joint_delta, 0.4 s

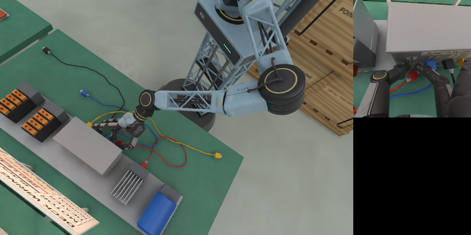R joints -65 82 -50 116 159 48 -21, 730 237 910, 66 17 -73, 32 -95 6, 8, tips 0 -15 175, 30 124 158, 0 16 178, -30 125 156. Torso joints 730. Base. Camera 787 493 1825, -37 -25 -90, -84 50 21

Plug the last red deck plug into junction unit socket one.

R499499499501506501500504t500497502i500501499m500500500r500500500 B500500500
